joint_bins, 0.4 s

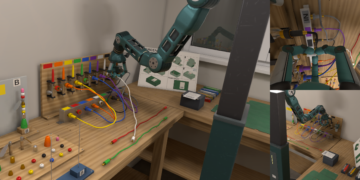R joints 16 23 90 -15 -77 -159, 532 -161 1004, -2 0 -100, -78 63 2, 9, tips 0 -12 135, 8 4 135, -15 9 136. Torso joints 836. Base. Camera -167 1000 1403, 42 -85 -32, -88 -47 10

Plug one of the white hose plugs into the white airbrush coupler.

127 134 118 129 135 127 0 128 128 128 128 128 128 128 128 128 128 128 128 128
